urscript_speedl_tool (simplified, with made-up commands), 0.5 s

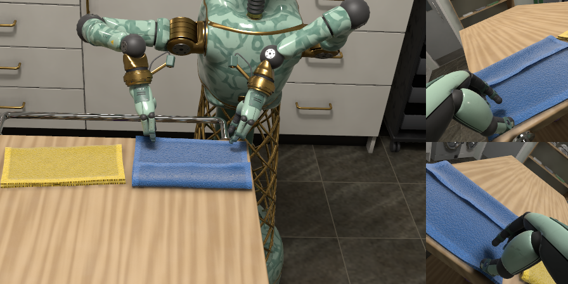R -68 973 1313, 21 98 1, 5 0 -100, 14, tips 12 20 104, 12 58 105, 6 36 62. L 114 973 1323, -43 90 -3, -5 1 100, 16, tips 12 -20 104, 13 -59 105, 5 -37 62. Camera 1869, 4 60 80, 100 -7 0

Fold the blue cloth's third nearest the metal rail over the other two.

right: speedl(in_tool([-0.003, 0.000, 0.001, 0.00, 0.00, 0.00]), a=5)
right: rq_move(209)
right: set_thumb([0.000, 0.000, 0.000])
right: set_index([0.000, 0.000, 0.000])
right: set_middle([0.000, 0.000, 0.000])
left: speedl(in_tool([0.001, 0.000, 0.000, 0.00, 0.00, 0.00]), a=5)
left: rq_move(205)
left: set_thumb([0.000, 0.000, 0.000])
left: set_index([0.000, 0.000, 0.000])
left: set_middle([0.000, 0.000, 0.000])
